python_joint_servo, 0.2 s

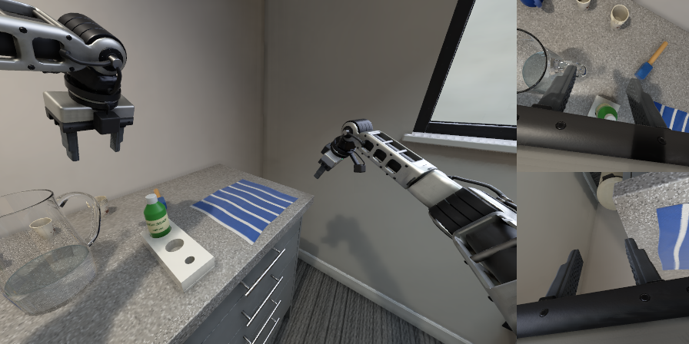R joints 75 57 -48 67 -115 79 -20, 607 -480 411, 56 -4 -83, -30 92 -25, 54. L joints 132 10 -122 59 -78 90 -99, 591 166 566, 40 38 -83, 69 -72 0, 64. Torso joints 373. Base. Head -21 23. Camera 127 -33 667, 86 -33 -39, -36 -93 0
right.servo_j([1.306, 0.993, -0.833, 1.164, -2.000, 1.382, -0.348])
right.gripper.move(0.054)
left.servo_j([2.301, 0.172, -2.123, 1.031, -1.356, 1.575, -1.722])
left.gripper.move(0.064)
torso.move(0.373)
base.move(0.000, 0.000, 0.000)
head.move(-0.366, 0.401)

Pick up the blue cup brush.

right.servo_j([1.287, 0.981, -0.807, 1.155, -2.028, 1.343, -0.113])
left.servo_j([2.272, 0.230, -2.136, 0.943, -1.392, 1.550, -1.851])
